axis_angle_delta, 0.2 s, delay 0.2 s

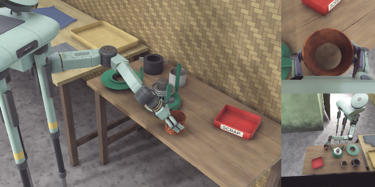R 384 -716 802, 37 -62 -69, -86 -51 -1, 100. Base. Camera -887 -1108 1901, 74 35 -58, 44 -90 2

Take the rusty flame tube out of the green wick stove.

position: 0.1 0.1 -1.5; gripper: 9.4
base: 0.0 0.0 0.0
